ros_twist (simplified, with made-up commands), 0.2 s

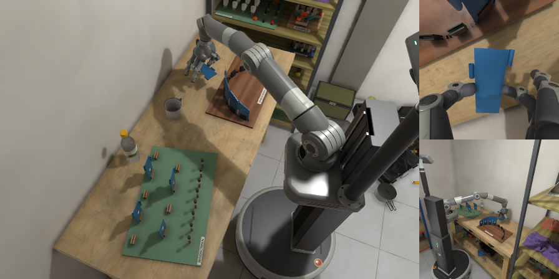R 591 -564 98, 7 -2 -100, 65 76 3, 48, tips 0 -37 158, 30 95 177, 0 34 161, -30 95 176. Base. Camera 361 697 1338, 9 -55 -83, -99 -15 0

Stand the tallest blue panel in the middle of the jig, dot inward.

twist: {linear: {x: -0.025, y: -0.013, z: 0.072}, angular: {x: 0.03, y: 0.04, z: -0.72}}
gripper: {position: 0.033}
thumb: {thumb_x: 0.000, thumb_y: 0.000, thumb_z: 0.000}
index: {index_x: 0.000, index_y: 0.000, index_z: 0.000}
middle: {middle_x: 0.000, middle_y: 0.000, middle_z: 0.000}
ring: {ring_x: 0.000, ring_y: 0.000, ring_z: 0.000}
cmd_vel: {linear: {x: 0.000, y: 0.000}, angular: {z: 0.00}}
